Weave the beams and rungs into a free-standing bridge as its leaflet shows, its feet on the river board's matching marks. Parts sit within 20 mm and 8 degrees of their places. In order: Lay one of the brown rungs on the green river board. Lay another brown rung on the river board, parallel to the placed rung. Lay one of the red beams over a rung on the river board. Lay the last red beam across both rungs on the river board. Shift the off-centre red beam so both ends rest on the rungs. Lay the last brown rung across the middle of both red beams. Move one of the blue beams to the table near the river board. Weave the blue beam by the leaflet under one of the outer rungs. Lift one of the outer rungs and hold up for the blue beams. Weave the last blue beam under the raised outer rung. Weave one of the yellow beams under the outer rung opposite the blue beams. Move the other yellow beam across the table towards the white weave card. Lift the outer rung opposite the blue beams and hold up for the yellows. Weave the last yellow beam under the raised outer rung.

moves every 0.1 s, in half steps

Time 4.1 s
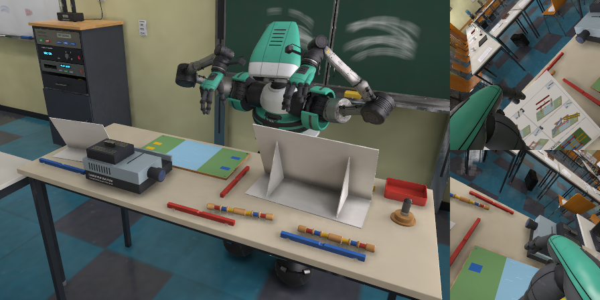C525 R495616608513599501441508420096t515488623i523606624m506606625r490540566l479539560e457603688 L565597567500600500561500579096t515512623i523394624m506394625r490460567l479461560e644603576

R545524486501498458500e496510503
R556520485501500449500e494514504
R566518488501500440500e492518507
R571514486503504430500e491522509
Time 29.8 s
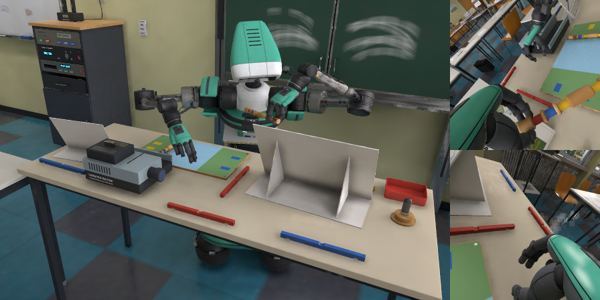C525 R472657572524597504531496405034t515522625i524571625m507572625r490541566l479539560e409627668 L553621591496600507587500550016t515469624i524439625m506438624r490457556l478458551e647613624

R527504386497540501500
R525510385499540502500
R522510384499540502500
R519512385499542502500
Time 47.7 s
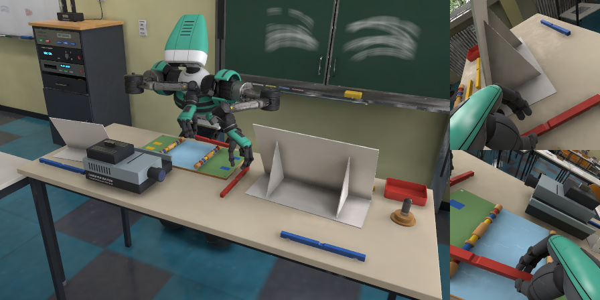C525 R468662644520598491451502413009t514533624i523556626m506558625r490543556l478542551e390618701 L516661571491598481410500544028t515475625i523432625m506432625r490460567l479461560e555621656

hold
hold
hold
R500512500500504500500t506519494 L501516498
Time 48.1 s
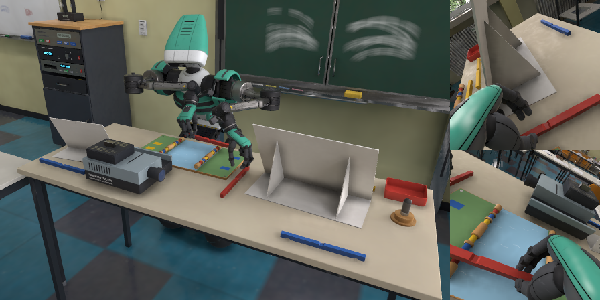C525 R467661644520598491451502413009t514533624i523556626m506558625r490543556l478542551e390618701 L516660571491598481410500544028t515475625i523432625m506432625r490460567l479461560e555621656

R499524502502508501500 L502536496500498500500
R499532502502508501500 L503552495
R497530501502506501500 L503554495
R499526502 L501546498
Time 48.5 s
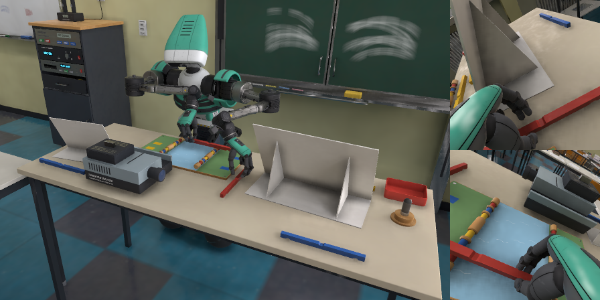C525 R467668644519598492447503415009t515533625i523556626m506558625r490543556l478542551e391620700 L517671570491598481410500543028t515475625i523432625m506432625r490460567l479461560e554623655

R499520502500502500500 L500534500
L499518502
R500504500
Lm500500501
hold
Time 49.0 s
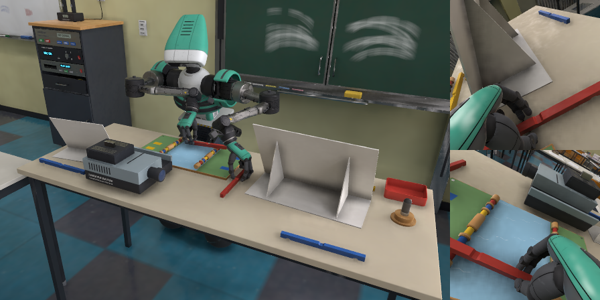C525 R467670644519598491446503416009t515533625i523556625m506558625r490543556l478542551e391621700 L517674570491598481410500543028t515475625i523432625m506432625r490460567l479461560e554624655

hold
R500498500501498503500 L500500500
R501498498503496504500 L500496500
R501498498503496504500 Lm500500501
R503498499501496503500
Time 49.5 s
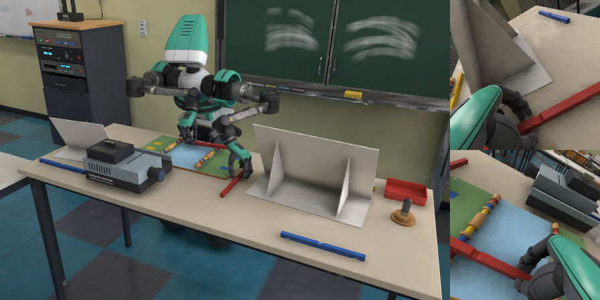C525 R467670644518598493448503415009t515533625i523556625m506558625r490543556l478542551e391621700 L517673570491598481410500543028t515475625i523432625m506432626r490460567l479461560e554624655

R502498501500494504500
R500498500500494504500
R500502500501496503500 Lm500500499
R500504500501496503500
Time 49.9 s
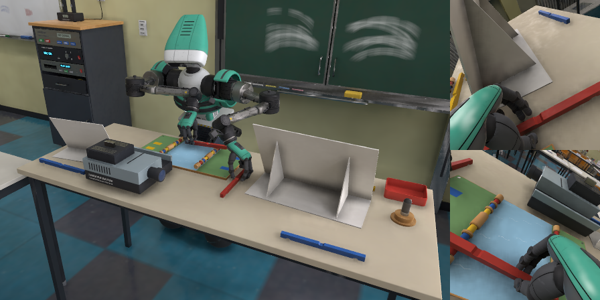C525 R467669644516599493451502413009t516533625i523556626m506558625r490543556l478542551e392621700 L517673570491598481410500543028t515475625i523432625m506432626r490460567l479461560e554624655

hold
hold
hold
R500498500502498501500
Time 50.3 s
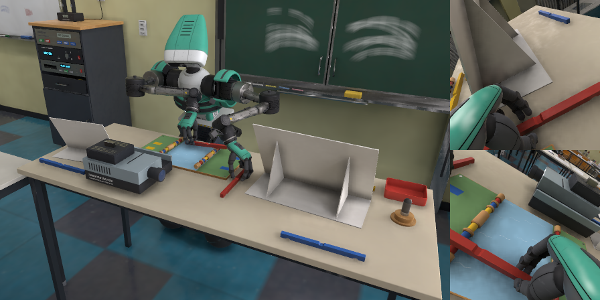C525 R467670644515599494452502412009t516533625i523556626m506557625r490543556l478542551e392621700 L517673570491598481410500543028t515475625i523432625m506432625r490460567l479461560e554624655

R500498500501496503500
R502498501501494503500t503520494
R502498501501494503500
R502496501501494503500
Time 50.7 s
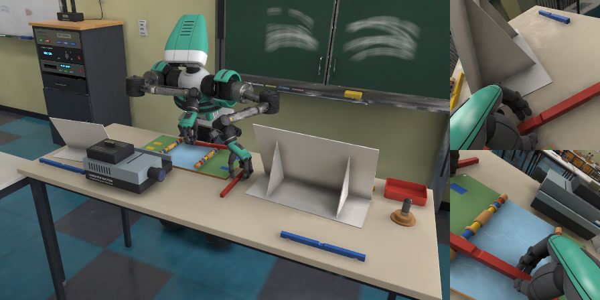C525 R467670644513599495455502411009t515533625i523556626m506558625r490543556l478542551e392620700 L517673570491598481410500543028t515475625i523432625m506432625r490460567l479461560e554624655

R501496498500494504500
R500500500e503490499
R500504500501496503500
hold
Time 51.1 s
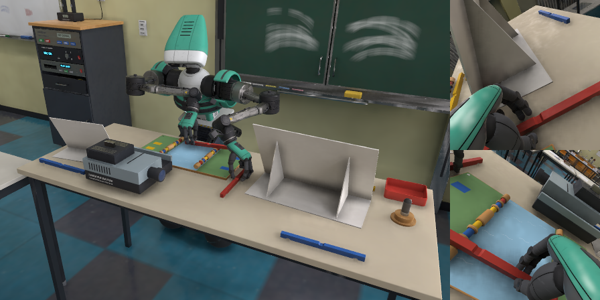C525 R467670644512599496458501409009t515533625i523556626m506557625r490543556l478542551e392619700 L517673570491598481410500543028t515475625i523432625m506432625r490460567l479461560e554624655

hold
hold
hold
Rt501510497i499493497m500498499 Lt500494500i500504500m500504500
Rt499500500i500499500m500499500
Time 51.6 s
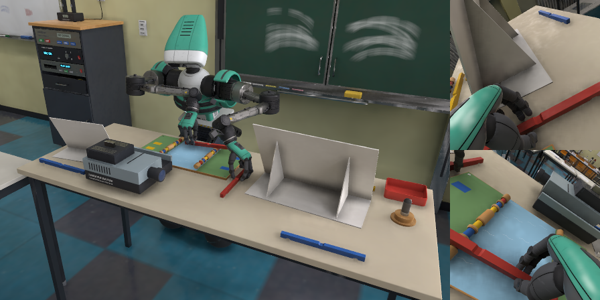C525 R467670644512599496458501409010t515532625i523556626m506558625r490543556l478542551e392619700 L517673570491598481410500543023t515472625i524434625m506434625r490460567l479461560e554624655

Rt500499500i500501500m500501500 Lt500495500i500505500m500504500
Rt500499500i500502500m500502500 Lt500495500i500505500m500504500
Rt500499500i500502500m500503500 Lt500495500i500505500m500504500
Rt500498500i500503500m500503500 Lt500495500i500505500m500504500
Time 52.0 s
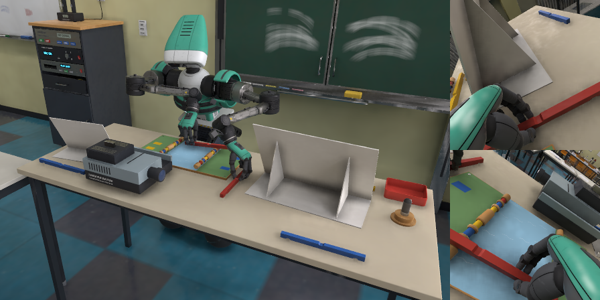C525 R467670644511599496458501409015t515530625i523559626m506560625r490543556l478542551e392619700 L517673570491598481410500543012t515467625i524440626m506439625r490460567l479461560e554624655

Rt500494499i500509500m500508500r500498503l501498502 Lt500500499i500501500m500505500
Ri500509500r500497504l500499503 Lt500498499i500501499m499500500
Rm500505500r500498507l500498506 Lt501490497i499504498m500502498r500500499l500500499
Rt500499500m500502500l500499504 Lt501482495i499508498m500505497r500500497l501500497
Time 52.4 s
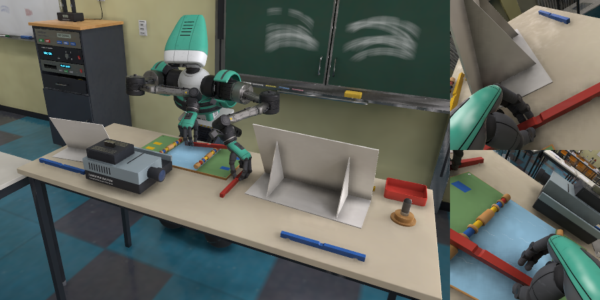C525 R467670644511599496458501409028t515525624i523568626m506568625r490540562l478540556e392619700 L517673570491598481410500543010t515465624i524440625m506440625r490460566l479461559e554624655

Rr500500504 Lt502479492i498510497m500509496
Rr500500502l501500502 Lt502481493i498511496r500500497l501499497
R500488500t500501500r500500502 L500488500r500500497
R500468500 L500468500r500500497l500500498
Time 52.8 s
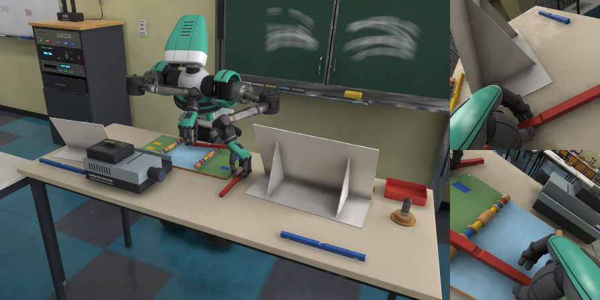C525 R467669644511599496458501409028t515525625i523568626m506568625r490540565l479539558e392619700 L517672570491598481410500543009t515464624i523441625m507440625r490460562l479460555e554624655

R481454506500494500500l500500501 L493442505500506500500r500500497l500500498e504482504
R450454515501484503500 L477424515500518500500e509478509
R420466523502474505500l500500501 L462420523500528500500r500499497l500499498
R402478527501466507500 L453428528500536500500
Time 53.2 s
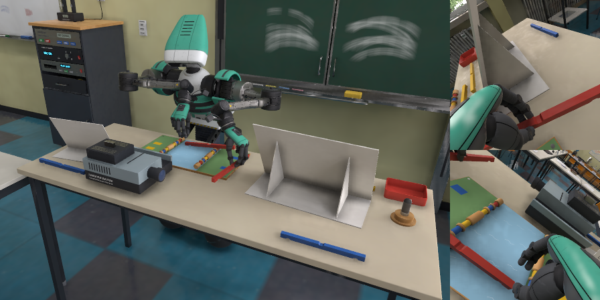C525 R456661647509600498470501405028t515525624i523568626m506568625r490540566l479539559e383616704 L512658573489598482417500555009t515464624i523441625m507440625r490459559l479460553e556621657

R394490530503462508500 L451444527500538500500
R392494529501462507500e397506578 L449454526500540500500r500499498l500499498
R392496529501462507500e403506588 L450462529500540500500
R391496531501462507500e414512593 L450468529500540500500
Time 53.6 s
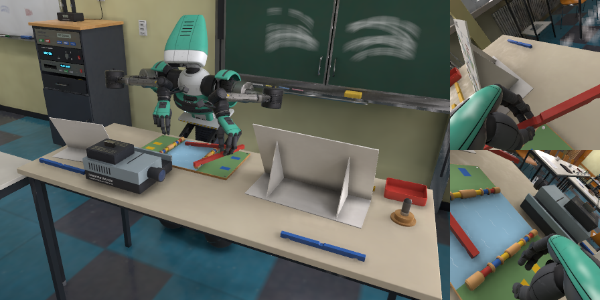C525 R434660653505600500496500400028t515525624i523568626m506568625r490540566l479539559e362617720 L501649579485598486435501576009t515464624i523441625m507440625r490458557l478458551e558620658

R391496531501464507500e422516600 L450476529500540500500r500499499
R391498531501464507500e434516601 L450482529500540500500
R391498531498462508500e445516602 L450488529502540501500
R391498531498462508500e454520602 L450490529502540501500
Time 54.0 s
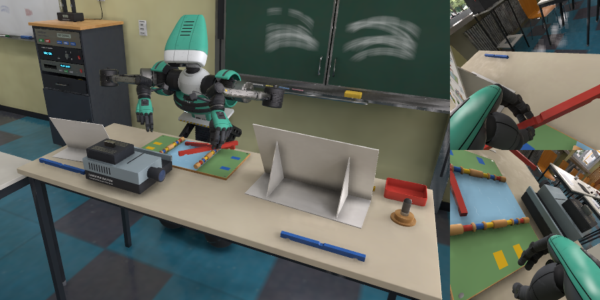C525 R412659659500600500522500402028t515525624i523568626m506568625r490540566l479539559e348620740 L491646585482598491458500591009t515464624i524441625m507440625r490458556l478458551e559619659

R389500530498462508500e466518597 L450494529500540500500
R389498530498462508500e475514590 L448494528499540502500
R391500531498462508500e483512585 L450500529499540502500
R391500531497462505500 L450504529501538503500
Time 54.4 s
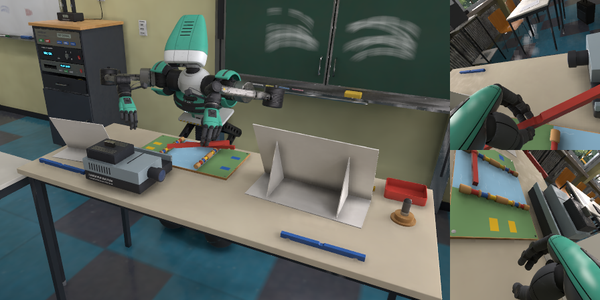C525 R390659665495600498546500411028t515525624i523568626m506568625r490540566l479539559e342624759 L481645591480598496485501599009t515464624i524441625m507440625r490458556l478458551e559619660

R391500531497462505500 L448506528500538500500
R391504531496462507500 L448514528500540500500
R391502531496462507500 L448520528500540500500
R391502531495462506500 L451530527501540503500
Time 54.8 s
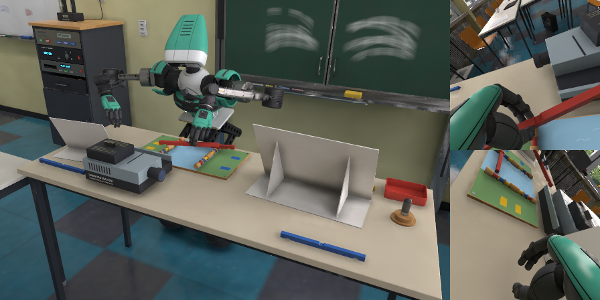C525 R368660671493600493568500426028t515525624i523568626m506568625r490540566l479539559e341626770 L470649597480598502512500599009t515464624i524441625m507440625r490458556l478458551e559620659

R390502533495462506500 L450536529501540503500
R390504533495462506500 L451544527499538502500
R391504531496462504500e500498504 L456544525500534500500
R391506531496462504500 L466538519500526500500e496502496
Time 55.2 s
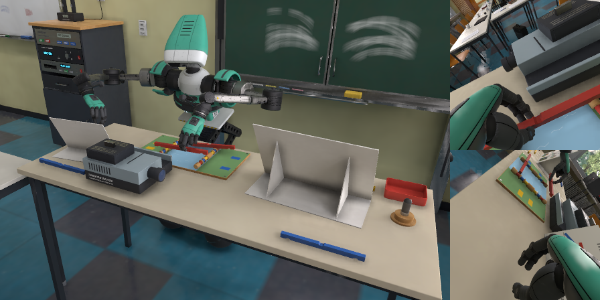C525 R346661677493599487585499447028t515525624i523568626m506568625r490540566l479539559e341627774 L461657602481598507537500593009t515464624i523441625m507440625r490458556l478458551e557621658

R391506531495462506500 L479524512500516500500
R394506530493462505500
R408510528496466504500 L501504503
R429508521496474503500
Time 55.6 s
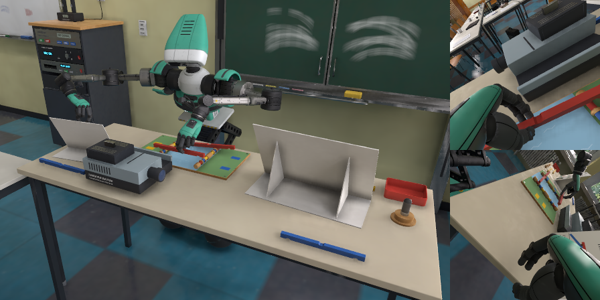C525 R326662683495598481595499469028t515525624i523568626m506568625r490540566l479539559e341627769 L459660603481598508541500591009t515464624i523441625m507440625r490458556l478458551e557621657

R456504512499484502500
hold
hold
hold
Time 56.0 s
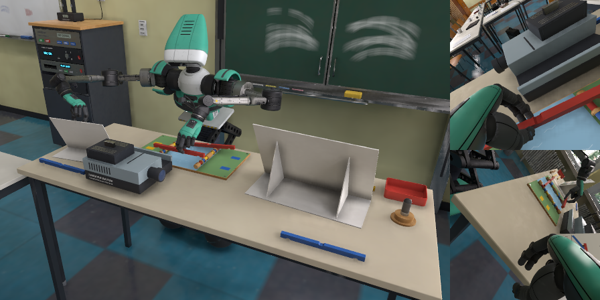C525 R323662684496598480596499473028t515525624i523568626m506568625r490540566l479539559e342627766 L459659603481598508541501591009t515464624i524441625m507440625r490458556l478458551e557621657

hold
L501512503501500503500
L502524505502498505500
L504530506
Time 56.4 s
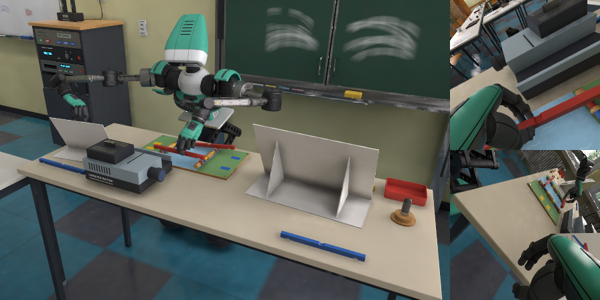C525 R323662684495598481596499473028t515525624i523568626m506568625r490540566l479539559e342627766 L459663604479597509540501591009t515464624i523441625m507440625r490458556l478458551e557622658

L502528505500498504500
L501524503
L501520503
hold
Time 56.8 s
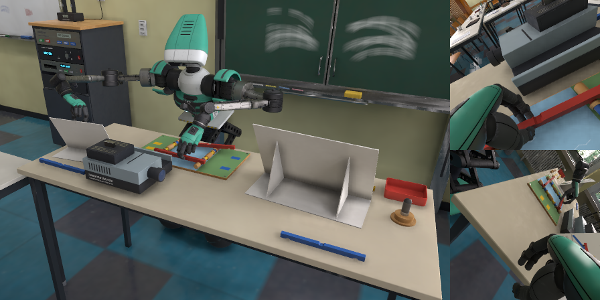C525 R323662684495598481596499473028t515525624i523568626m506568625r490540566l479539559e342627766 L460667604478597508540501592009t515464624i523441625m507440625r490458556l478458551e558623659

L500504500
L500500500
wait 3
Lt502486495i499508497m499507497
Lt501495499i500503499m500502499
Lt500501500i500499500m500499500
Lt500501500i500499500m500499500
Lt500501500i499498500m500498500
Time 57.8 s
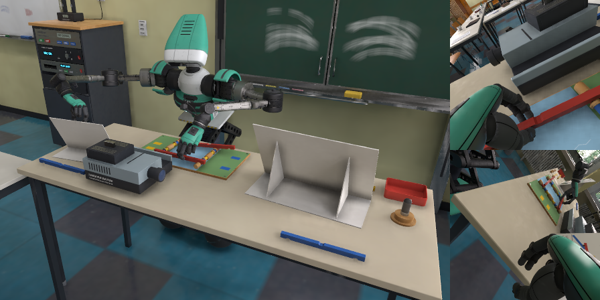C525 R323662684495598481596499473028t515525624i523568626m506568625r490540566l479539559e342627766 L460667604478597508540501592013t515467624i524439625m506438625r490458556l478458551e559623659

Lt500502500i500498500m500498500
Lt500506500i500495500m500494500r500501501l500501501
Lt500508500i500494500m500494500r500503503
Lt500506500r500501506l500501504
Lr500501505
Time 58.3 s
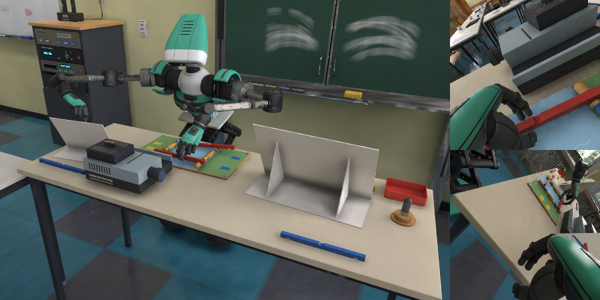C525 R323662684495598481596499473028t515525624i523568626m506568625r490540566l479539559e342627766 L460668604478597508540501592026t515474624i524433625m506432625r490460559l478460553e559623659

L500494500i500499500l501501506
L500476500r500500502
L506458501r500500502l501501504
L538452501499500497500r500500502
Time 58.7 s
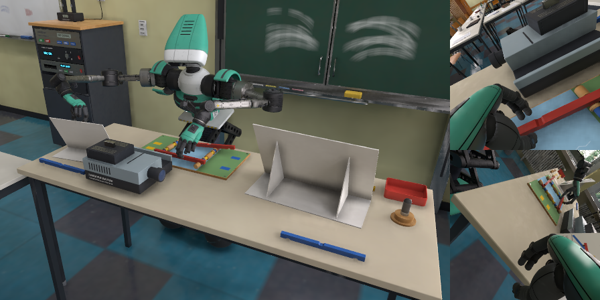C525 R323662684495598481596499473028t515525624i523568626m506568625r490540566l479539559e342627766 L460663604477597508540502592028t515475624i524432625m506432625r490460563l479461559e559623659

L573460501498500495500r500500502l500500501
L600474500498500495500
L614486500498502495500r500500501
L617494502498502495500e554520571
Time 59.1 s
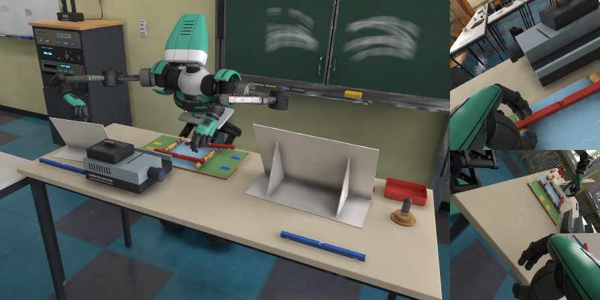C525 R323662684495598481596499473028t515525624i523568626m506568625r490540566l479539559e342627766 L478658604481598507540502592028t515475624i524432625m506432625r490460565l479461560e568624669

L617498502498502495500e550522571
L615500501499500493500e541522567
L616498499499500493500e536518567
L618498500499500493500e527520562
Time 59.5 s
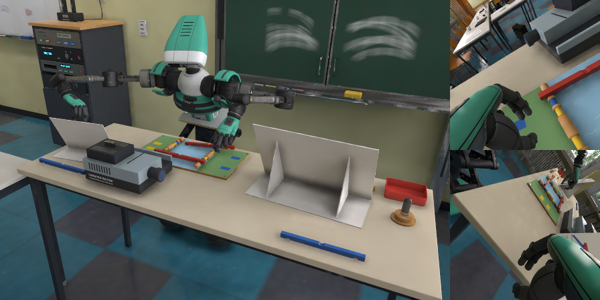C525 R322662684495598481596499473028t515525624i523568626m506568625r490540566l479539559e341628766 L501658604485599505541501591028t515475624i524432625m506432625r490460566l479461560e577628683

L617500502498500495500e524520561
L617504502498500495500e518522558
L616502499499502493500
L617504502499502493500
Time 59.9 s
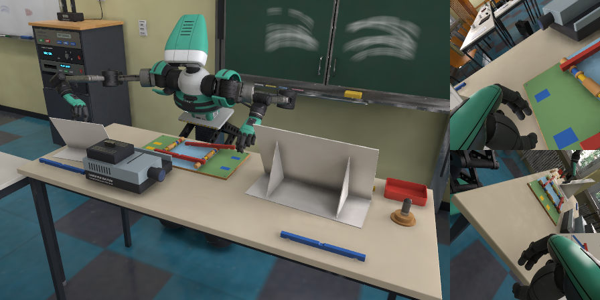C525 R323662684495598481596499473028t515525624i523568626m506568625r490540566l479539559e341628766 L525658604488599504541501591028t515475624i524432625m506432625r490460566l479461560e581632695

L615500501499500493500
L617502502499500493500
L615504501498500495500e504512529
L617506502498500495500e502512519
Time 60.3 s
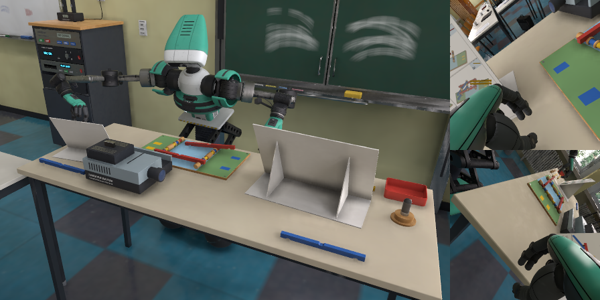C525 R323662684495598481596499473028t515525624i523568626m506568625r490540566l479539559e341628766 L548658604492600503542501591028t515475624i524432625m506432625r490460566l479461560e582634703

L615506501497500492500e501512516
L615504501497502492500e500504509
L615508501499502493500e500500500
L615510501498500495500e499502497
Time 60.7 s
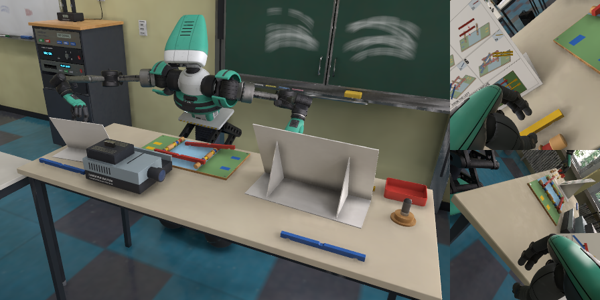C525 R323662684495598481596499473028t515525624i523568626m506568625r490540566l479539559e341628766 L572660604496600502543500590028t515475624i524432625m506432625r490460566l479461560e582635704

L609508500496500494500e499500493
L590510502
L562504501500500496500
L531502500
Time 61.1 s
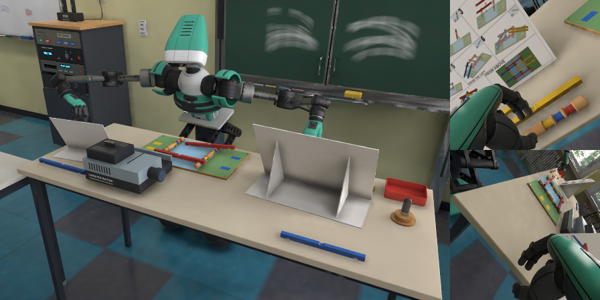C525 R323662684495598481596499473028t515525624i523568626m506568625r490540566l479539559e341628766 L590662604499600500543500590028t515475624i524432625m506432625r490460566l479461560e582635703

L511500501499500497500
hold
hold
hold
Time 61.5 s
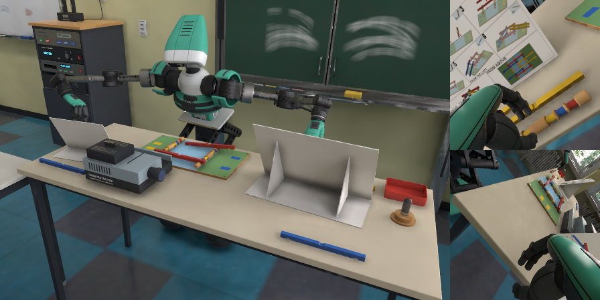C525 R323662684495598481596499473028t515525624i523568626m506568625r490540566l479539559e341628766 L591662604500600500543500590028t515475624i524432625m506432625r490460566l479461560e582635703

R519498494500506500500t500496500i500504500m500504500
R542498487503514499500
R572496480504524500500
R596496474505530498500e500496536
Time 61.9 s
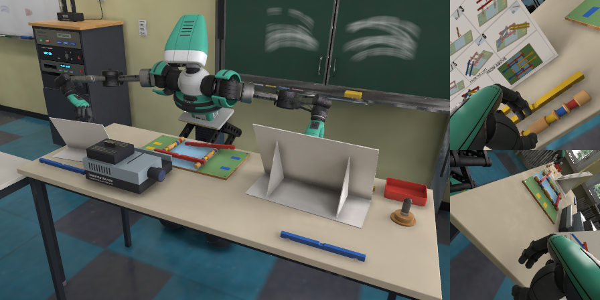C525 R330662681493598483594500465035t515522625i523572626m506572625r490540566l479539559e341628769 L591662604500600500543500590028t515475624i524432625m506432625r490460566l479461560e582635703

R609496469504534497500e500494531
R611496470504534496500e501494521
R609496469504536496500
R612496468505536494500
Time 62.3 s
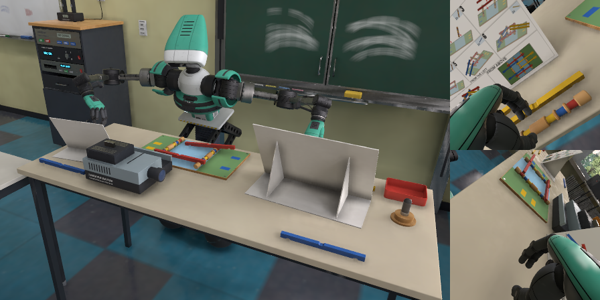C525 R351661675491599488583501444036t515521625i523572626m506572625r490540566l479539559e341627773 L591662604500600500543500590028t515475624i524432625m506432625r490460566l479461560e582635703

R612498468504534493500
R612496468503534495500
R609496469503536495500e500490469
R611496470503536495500e501486458
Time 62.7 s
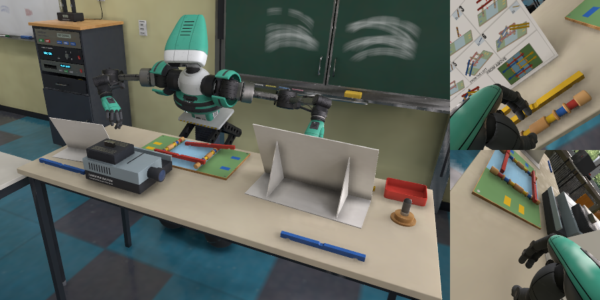C525 R374661669492599494566501425036t515521625i524572626m506572625r490540566l479539559e341626769 L591662604500600500543500590028t515475624i524432625m506432625r490460566l479461560e582635703

R609496469504534493500e502484450
R609496469504534493500e506488438
R609496469502536492500e511488427
R611498470501536494500e515490420
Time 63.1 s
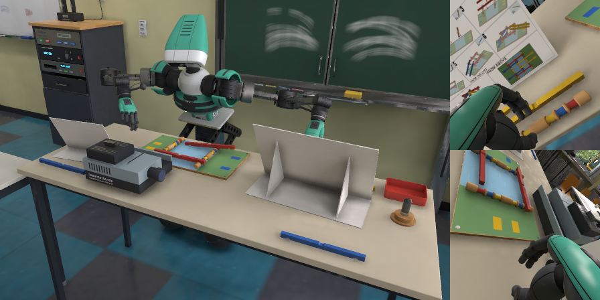C525 R396661663495600498547500412036t515521625i524572626m506572625r490540566l479539559e343624757 L591662604500600500543500590028t515475624i524432625m506432625r490460566l479461560e582635703

R611496470501536494500e524484411
R609496469501536494500e534480405
R609496469501536494500e542480401
R608498471502536492500e551484400
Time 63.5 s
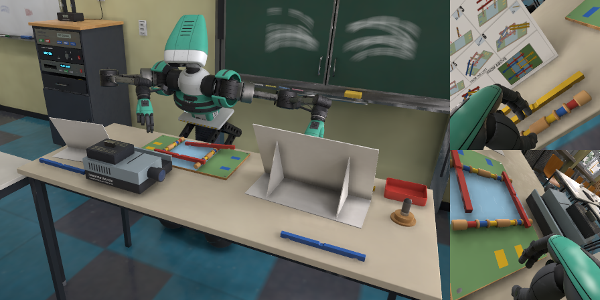C525 R417660657498600500523500403036t515521625i523572626m506572625r490540566l479539559e349620738 L591662604500600500543500590028t515475624i524432625m506432625r490460566l479461560e582635703

R610496472502536492500e562480401
R611496470499536493500
R610498472499534493500
R608498471499534493500
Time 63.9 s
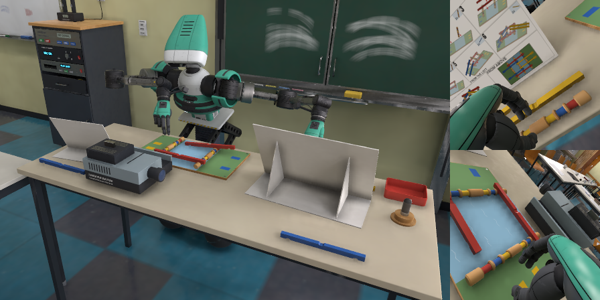C525 R440660651503600500499500400036t515521625i524572626m506572625r490540566l479539559e363617718 L591662604500600500543500590028t515475624i524432625m506432625r490460566l479461560e582635703

R608496471499536493500e601482423
R610496472498536495500
R607496473498534495500
R602498474498532495500
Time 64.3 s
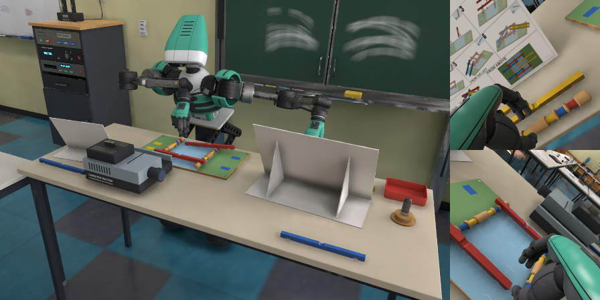C525 R461659645507600498475500403036t515521625i524572626m506572625r490540566l479539559e385614703 L591662604500600500543500590028t515475624i524432625m506432625r490460566l479461560e582635703

R582498478498526495500e594494468
R559498485497518496500e568482484
R529498492497510496500e537484494
R510498498498504499500
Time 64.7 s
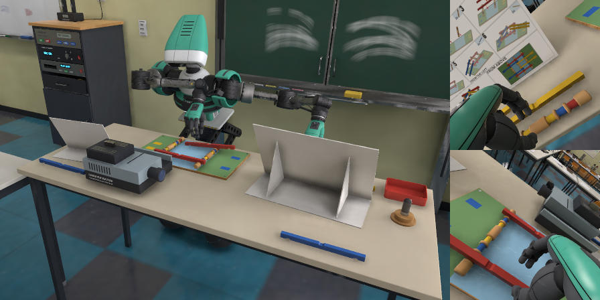C525 R475659642509600496462500408036t515521625i524572626m506572625r490540566l479539559e400612699 L591662604500600500543500590028t515475624i524432625m506432625r490460566l479461560e582635703

hold
hold
hold
R497516501
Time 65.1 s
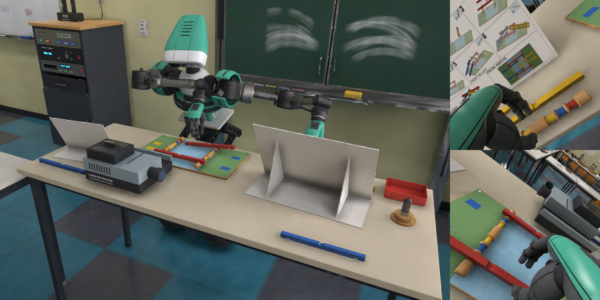C525 R474659641509600496461500408036t515521625i524572626m506572625r490540566l479539559e400612699 L591662604500600500543500590028t515475624i524432625m506432625r490460566l479461560e582635703

R496534500499500497500
R496546500
R496546500
R498540499
